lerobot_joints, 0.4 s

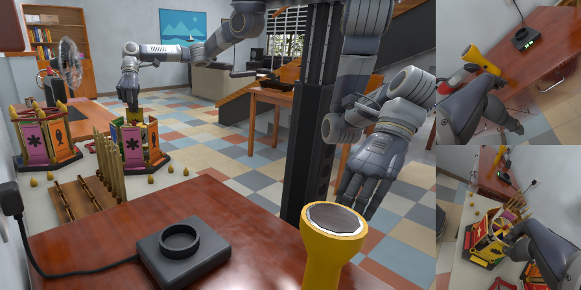R joints 82 66 -79 68 105 -80 -78, 449 -431 932, 5 7 -100, 51 85 8, 0, tips 14 39 124, 24 53 126, 6 54 125, -10 42 56, -22 42 51. L joints 28 1 22 117 27 -92 -43, 350 379 894, 0 0 -100, -100 0 0, 96, tips 15 12 123, 21 -106 124, 4 -106 125, -13 -107 122, -28 -104 102. Torso joints 621. Base. Camera 829 547 1181, -59 -72 -37, -78 63 1
{"right_j1.pos": 82.0, "right_j2.pos": 66.3, "right_j3.pos": -79.2, "right_j4.pos": 68.5, "right_j5.pos": 104.6, "right_j6.pos": -80.1, "right_j7.pos": -78.5, "right_grip.pos": 0, "right_thumb_x.pos": 14.5, "right_thumb_y.pos": 39.2, "right_thumb_z.pos": 124.4, "right_index_x.pos": 23.8, "right_index_y.pos": 52.9, "right_index_z.pos": 125.8, "right_middle_x.pos": 5.8, "right_middle_y.pos": 53.8, "right_middle_z.pos": 125.1, "right_ring_x.pos": -10.1, "right_ring_y.pos": 42.5, "right_ring_z.pos": 56.0, "right_little_x.pos": -22.0, "right_little_y.pos": 41.9, "right_little_z.pos": 50.9, "left_j1.pos": 28.1, "left_j2.pos": 1.4, "left_j3.pos": 21.9, "left_j4.pos": 117.1, "left_j5.pos": 27.0, "left_j6.pos": -92.4, "left_j7.pos": -42.7, "left_grip.pos": 100, "left_thumb_x.pos": 15.1, "left_thumb_y.pos": 12.0, "left_thumb_z.pos": 123.1, "left_index_x.pos": 21.1, "left_index_y.pos": -105.7, "left_index_z.pos": 124.2, "left_middle_x.pos": 4.0, "left_middle_y.pos": -106.2, "left_middle_z.pos": 125.3, "left_ring_x.pos": -12.5, "left_ring_y.pos": -106.9, "left_ring_z.pos": 121.5, "left_little_x.pos": -28.1, "left_little_y.pos": -104.4, "left_little_z.pos": 102.2, "t1.pos": 621.1, "forward.pos": 0.0, "left.pos": 0.0, "turn_left.pos": 0.0}

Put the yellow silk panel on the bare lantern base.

{"right_j1.pos": 82.7, "right_j2.pos": 65.7, "right_j3.pos": -79.6, "right_j4.pos": 70.1, "right_j5.pos": 104.2, "right_j6.pos": -79.9, "right_j7.pos": -77.5, "right_grip.pos": 0, "right_thumb_x.pos": 16.7, "right_thumb_y.pos": 53.5, "right_thumb_z.pos": 119.4, "right_index_x.pos": 21.6, "right_index_y.pos": 44.1, "right_index_z.pos": 122.3, "right_middle_x.pos": 5.5, "right_middle_y.pos": 48.1, "right_middle_z.pos": 122.6, "right_ring_x.pos": -10.6, "right_ring_y.pos": 41.9, "right_ring_z.pos": 56.4, "right_little_x.pos": -21.6, "right_little_y.pos": 42.0, "right_little_z.pos": 51.1, "left_j1.pos": 28.1, "left_j2.pos": 1.4, "left_j3.pos": 21.9, "left_j4.pos": 117.1, "left_j5.pos": 27.0, "left_j6.pos": -92.4, "left_j7.pos": -42.7, "left_grip.pos": 100, "left_thumb_x.pos": 15.1, "left_thumb_y.pos": 12.0, "left_thumb_z.pos": 123.1, "left_index_x.pos": 21.1, "left_index_y.pos": -105.7, "left_index_z.pos": 124.2, "left_middle_x.pos": 4.0, "left_middle_y.pos": -106.2, "left_middle_z.pos": 125.3, "left_ring_x.pos": -12.5, "left_ring_y.pos": -106.9, "left_ring_z.pos": 121.5, "left_little_x.pos": -28.1, "left_little_y.pos": -104.4, "left_little_z.pos": 102.2, "t1.pos": 621.2, "forward.pos": 0.0, "left.pos": -0.2, "turn_left.pos": 0.0}
